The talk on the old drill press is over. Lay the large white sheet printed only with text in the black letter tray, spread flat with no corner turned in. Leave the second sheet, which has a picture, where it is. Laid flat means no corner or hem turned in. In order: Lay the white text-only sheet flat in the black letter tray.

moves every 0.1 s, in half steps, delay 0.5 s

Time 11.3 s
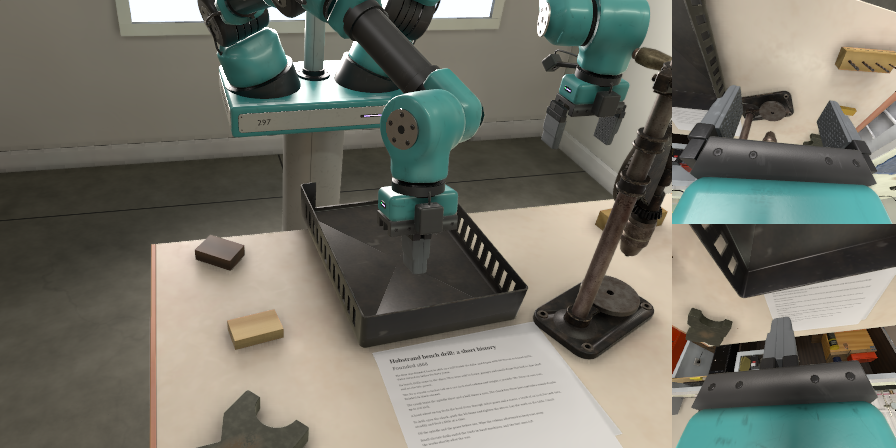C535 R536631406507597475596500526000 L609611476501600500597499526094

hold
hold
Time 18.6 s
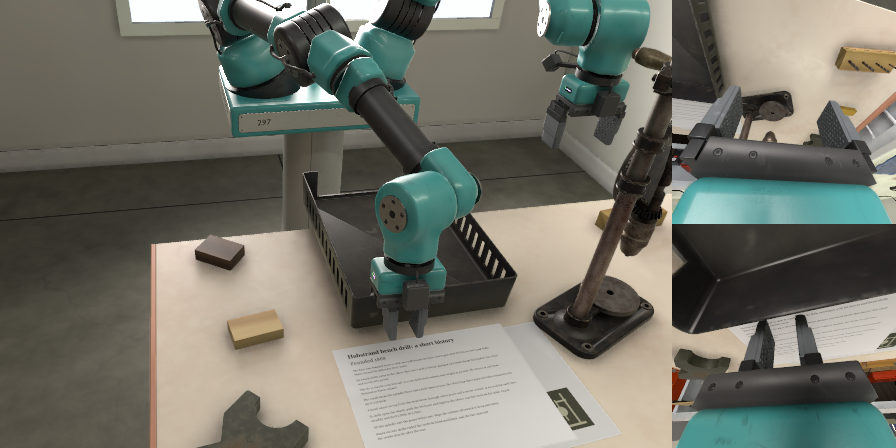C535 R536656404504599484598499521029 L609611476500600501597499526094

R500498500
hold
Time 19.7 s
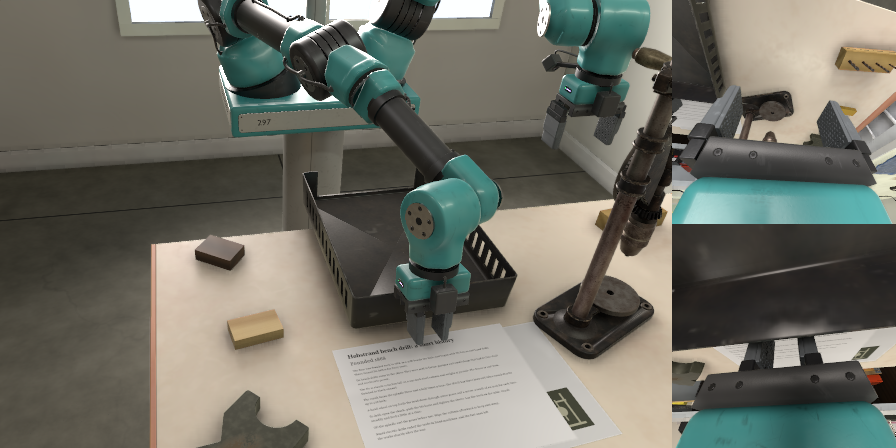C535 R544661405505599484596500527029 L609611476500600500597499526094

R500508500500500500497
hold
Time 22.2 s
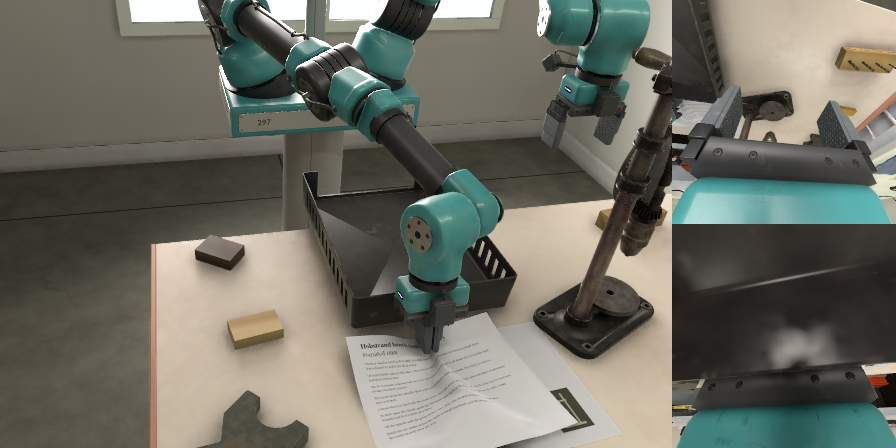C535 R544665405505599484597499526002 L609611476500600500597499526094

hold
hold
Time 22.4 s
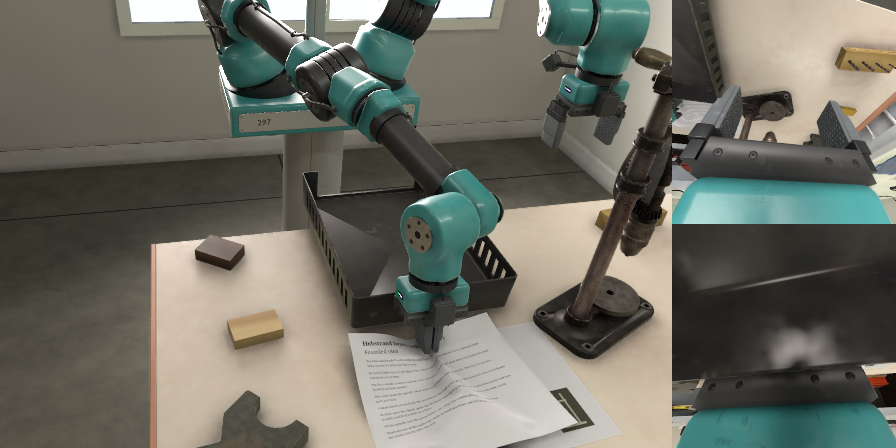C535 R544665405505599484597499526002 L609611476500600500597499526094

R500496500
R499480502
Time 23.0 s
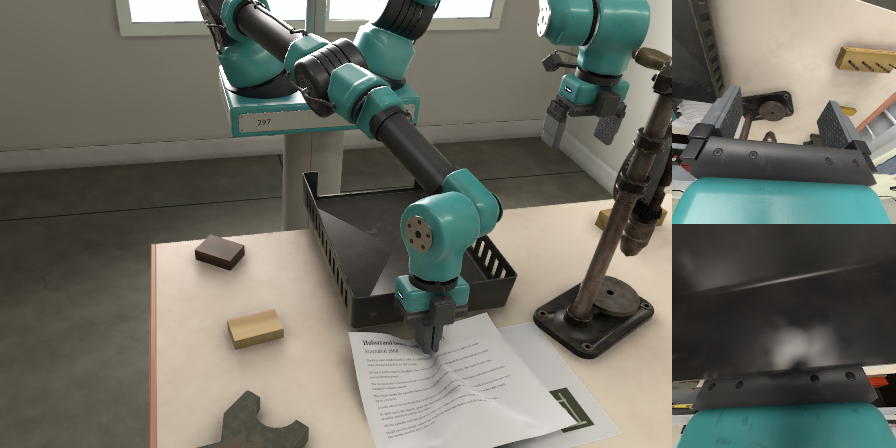C535 R544665405504599484597500526002 L609611476500600500597499526094

R496408507
R495398509
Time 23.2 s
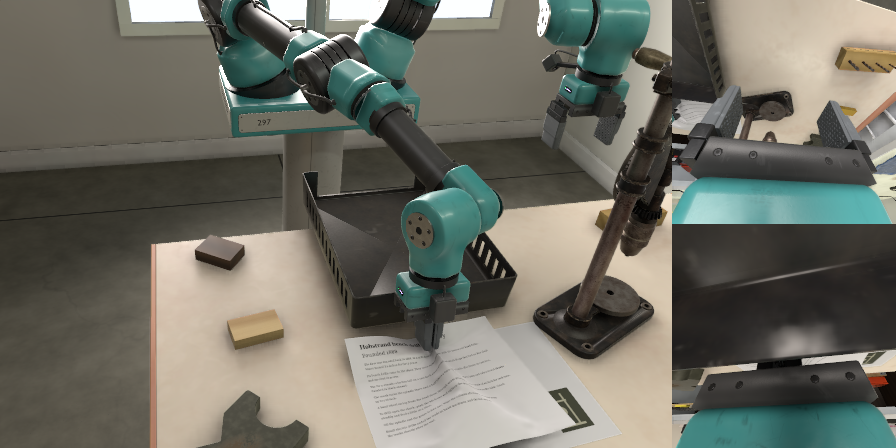C535 R544664405504599484597500526002 L609611476500600500597499526094

R494396513
R492396514500498500500
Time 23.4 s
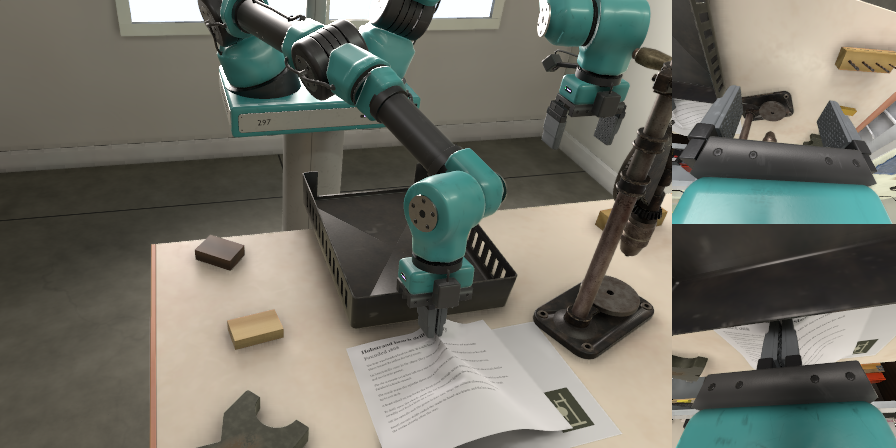C535 R544655405505598483597500526002 L609611476500600500597499526094

R488402521500492500500
R485412529500482500500
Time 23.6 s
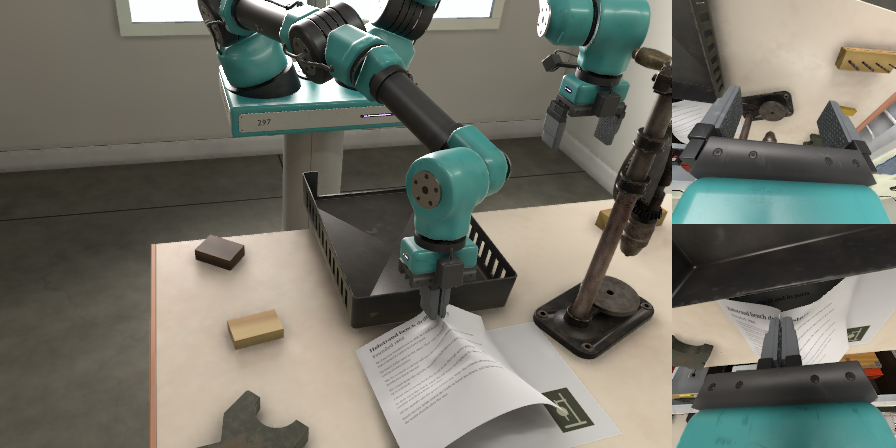C535 R544646405505598483597500526002 L609611476500600500597499526094

R484444535502472501500
R481478538502466501500
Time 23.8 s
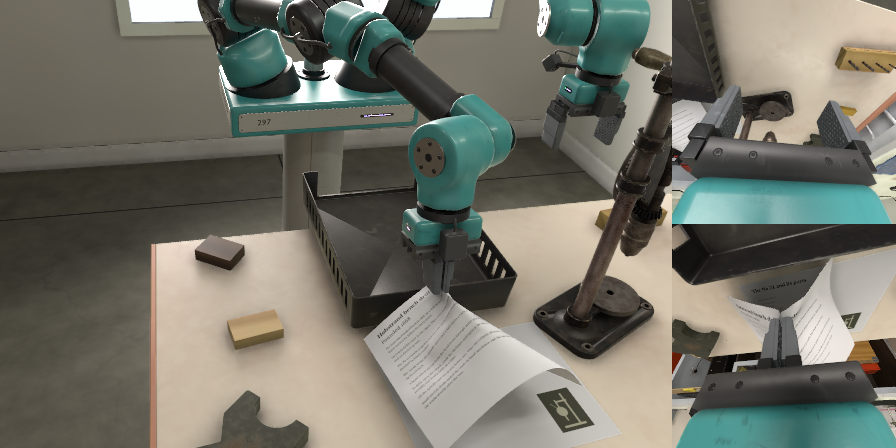C535 R543637406505598483597500526002 L609611476500600500597499526094

R480496542502464501500
R480498542500464500500
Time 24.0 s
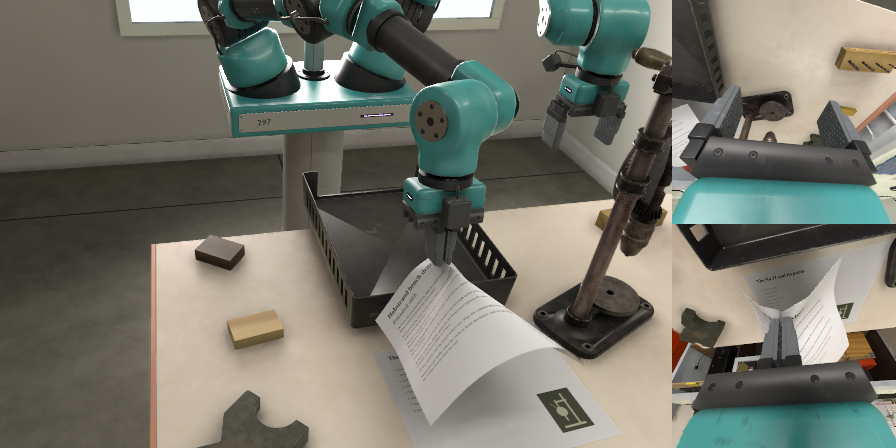C535 R542626408505598483596500526002 L609611476500600500597499526094

R480502540499464502500
R480500540501464502500
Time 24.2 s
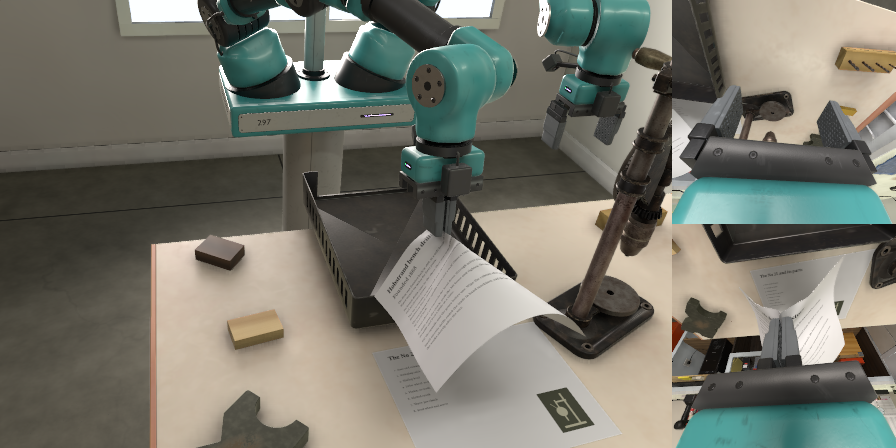C535 R541614412506598483594500535002 L609611476500600500597499526094

R480500542502462501500
R480500542502462501500
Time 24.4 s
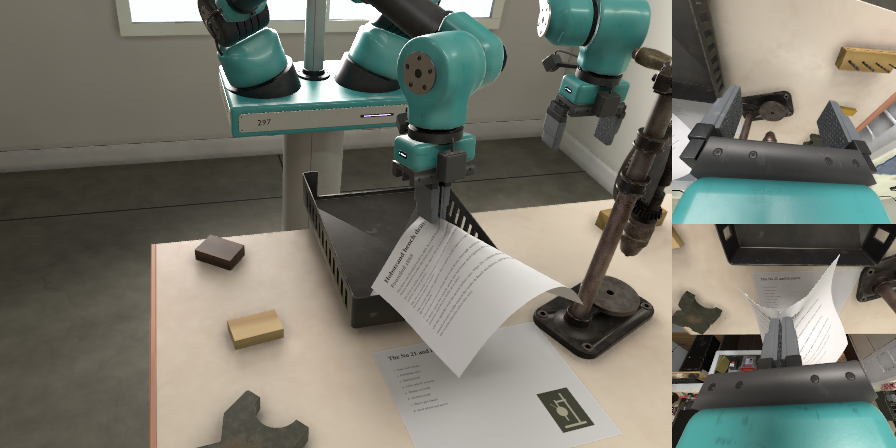C535 R538613416508598484588500547002 L609611476500600500597499526094

R480500540500464500500
R480500540500464500500
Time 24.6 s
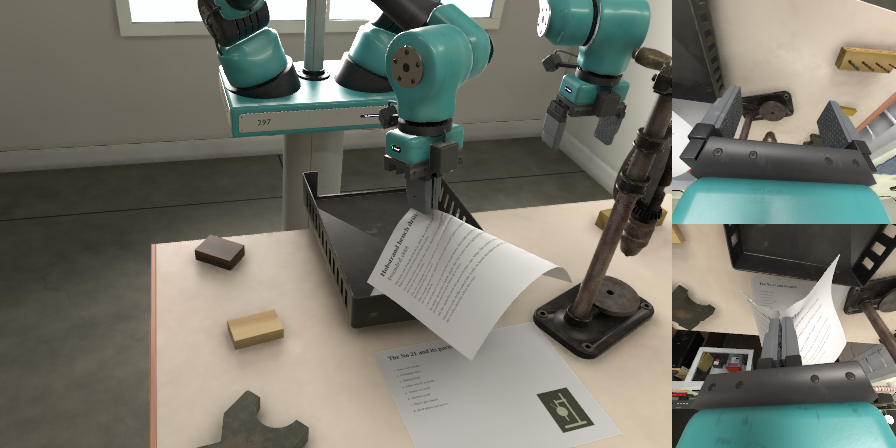C535 R536613420510598485581500559002 L609611476500600500597499526094

R478500541502464501500
R480500542502464501500
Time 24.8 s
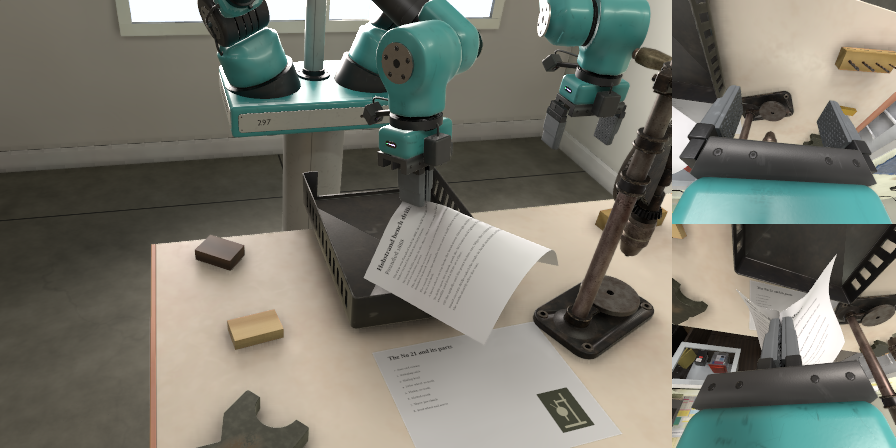C535 R534613425511599487572501569002 L609611476500600500597499526094

R480500540501464502500
R480500540501462502500
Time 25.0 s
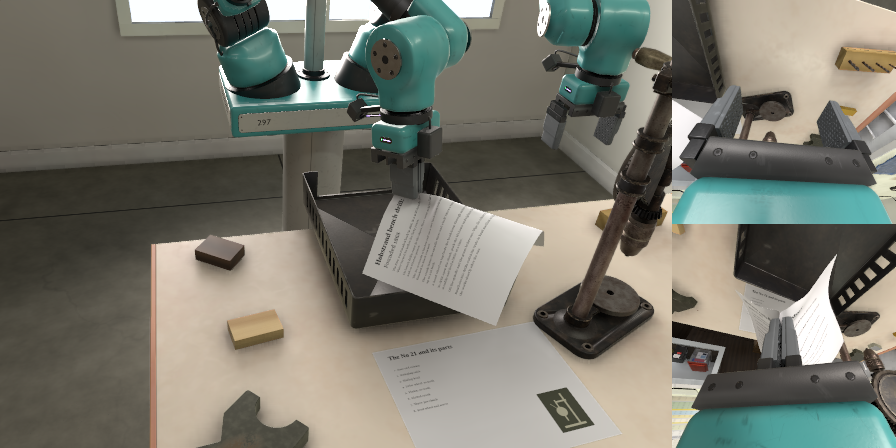C535 R532613429513599489561500579002 L609611476500600500597499526094

R480500540500462500500
R480500542500464500500
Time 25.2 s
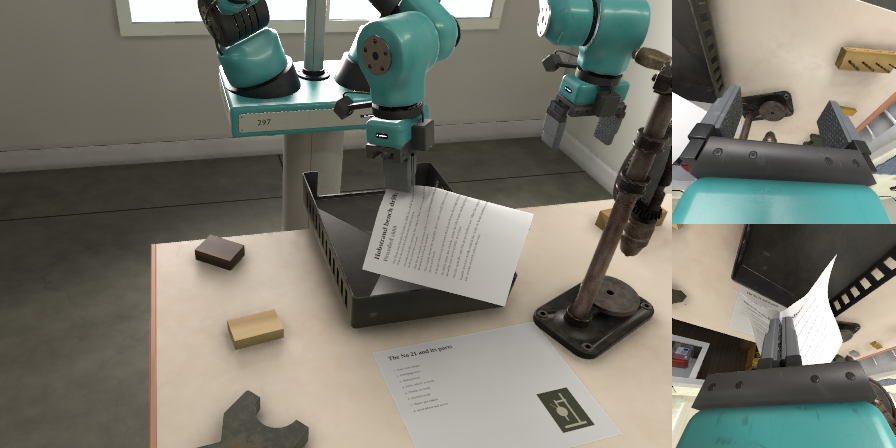C535 R530613433514598490553501585002 L609611476500600500597499526094

R478500541502464501500
R480500540502464501500
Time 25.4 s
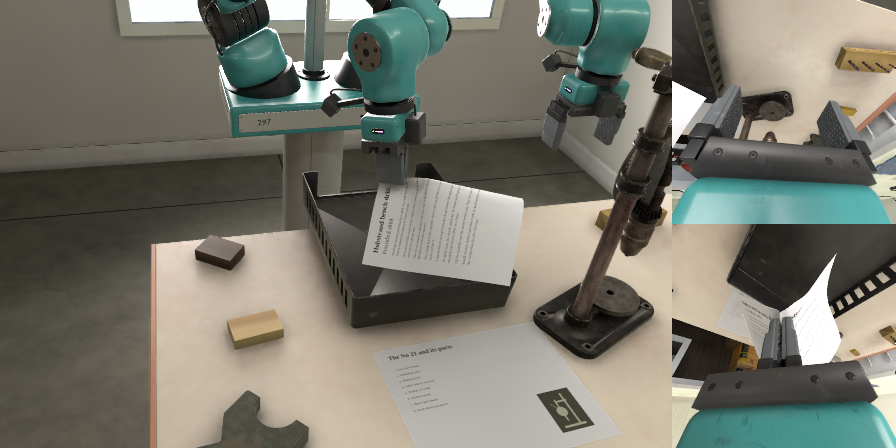C535 R527613438515599493538500593002 L609611476500600500597499526094

R480500540500464500500
R480502540499464502500
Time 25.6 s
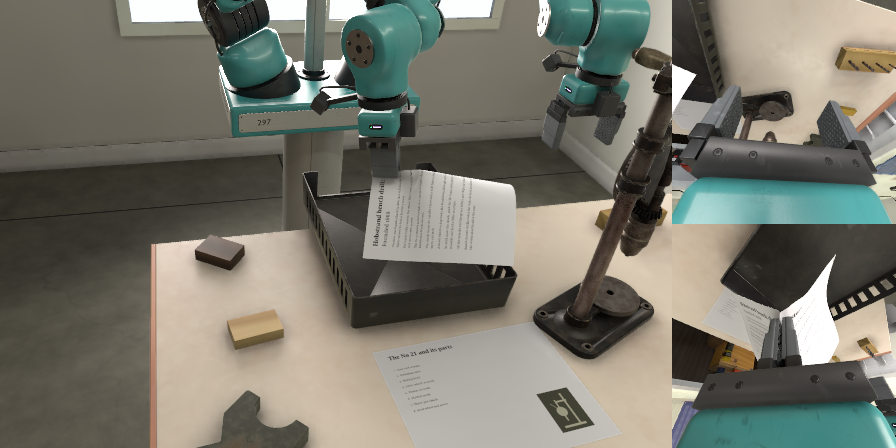C535 R526613442515599495528500596002 L609611476500600500597499526094

R482510534501468502500
R486518527502474501500
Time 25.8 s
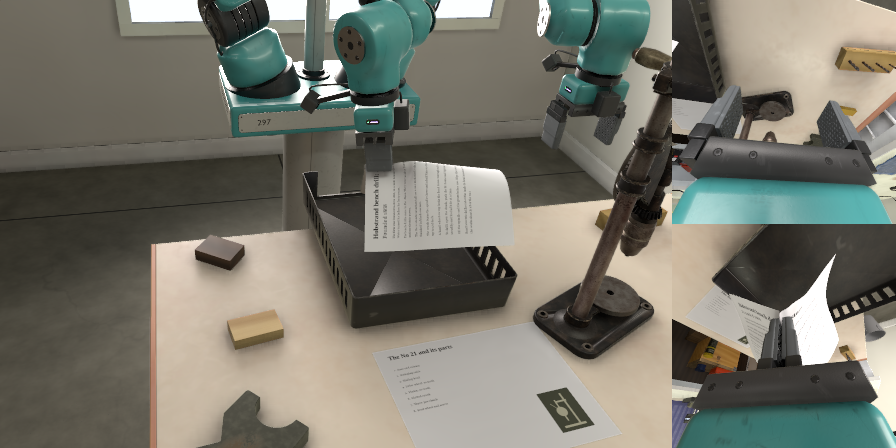C535 R523613447516599498511500599002 L609611476500600500597499526094

R491522518500486500500
R496522507500494500500
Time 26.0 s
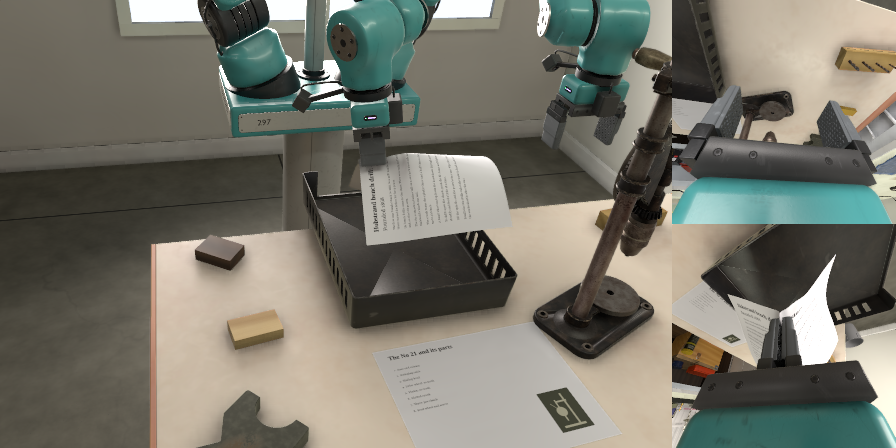C535 R521613451516599500500500600002 L609611476500600500597499526094

R498516501
R500508500
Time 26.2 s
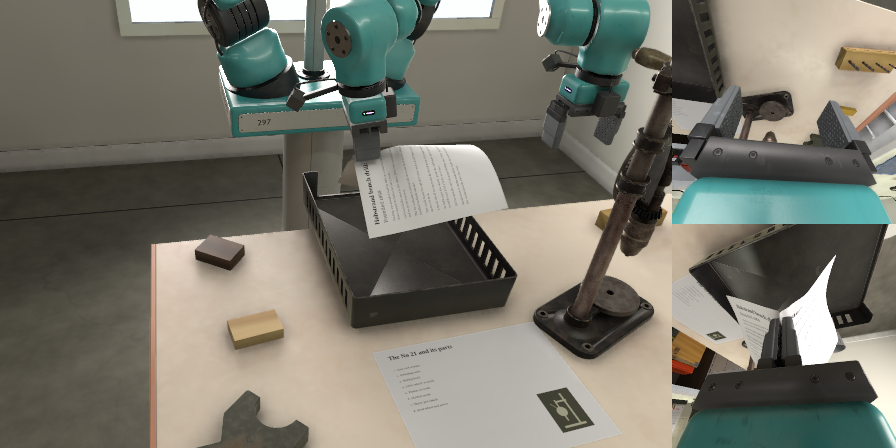C535 R519613456515599502484500599002 L609611476500600500597499526094

hold
hold
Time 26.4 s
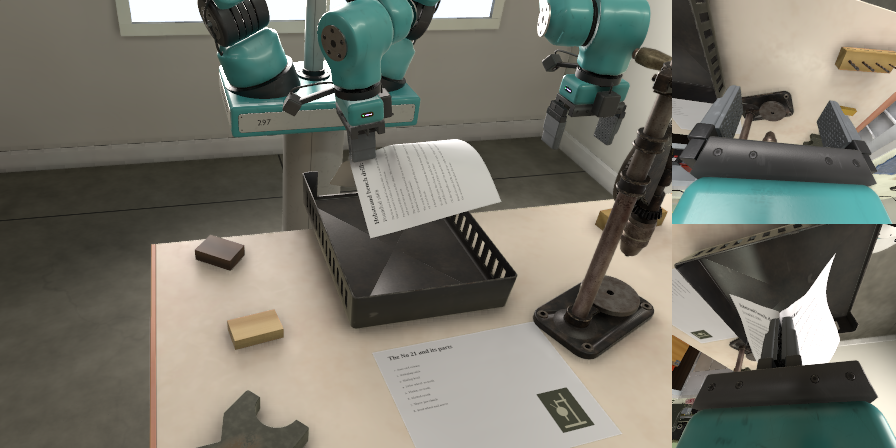C535 R518615458515599504477500597002 L609611476500600500597499526094

hold
hold
